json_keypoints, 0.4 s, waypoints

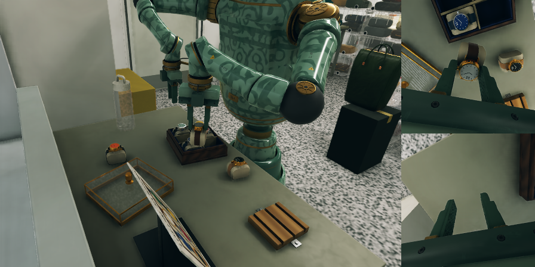R 318 -181 113, -1 0 -100, 17 99 0, 41. L 393 141 157, 0 0 -100, -77 64 0, 35. Base. Camera 782 761 539, -47 -73 -49, -85 52 3
{"right": {"points": [319.1, -180.8, 233.2, 313.3, -210.9, 113.3, 323.5, -151.2, 113.1]}, "left": {"points": [392.9, 140.9, 276.6, 372.2, 159.0, 156.6, 414.7, 123.3, 156.7]}, "base": [0.0, 0.0, 0.000]}

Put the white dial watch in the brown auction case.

{"right": {"points": [318.9, -180.8, 233.2, 313.1, -210.8, 113.3, 323.4, -151.1, 113.2]}, "left": {"points": [382.6, 92.2, 275.5, 372.5, 117.2, 155.6, 393.7, 68.0, 155.5]}, "base": [-0.1, -0.2, 0.000]}
